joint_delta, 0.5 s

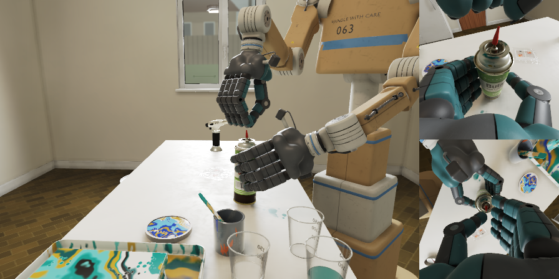R joints 47 -7 70 -1 -104 31, 641 -55 247, 16 3 -99, 96 -24 15, 8, tips 0 -18 180, 43 15 184, 14 15 184, -14 15 184, -43 15 184. L joints 35 2 39 73 -56 -4, 647 -27 105, 33 -82 -47, -93 -37 -1, 59, tips 0 52 180, 43 -32 183, 14 -33 183, -14 -32 183, -43 -32 183. Torso joints 643. Camera 1227 492 365, -62 -75 -22, -77 64 -1

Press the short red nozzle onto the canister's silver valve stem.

R421502614520546255499t500501500i500500500m500500500r500500500l500500500 L503501494504501496485t500484498i500508498m500508498r500508498l500508498
